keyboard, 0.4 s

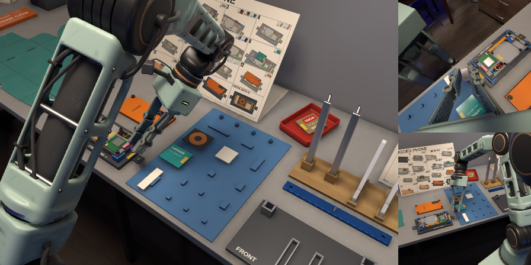R -129 585 593, -57 78 -24, -41 -2 91, 19. Base. Camera 671, 1 68 73, 100 -1 0

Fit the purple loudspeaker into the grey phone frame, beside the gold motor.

> a80 w81 i4 q16 l4 x8
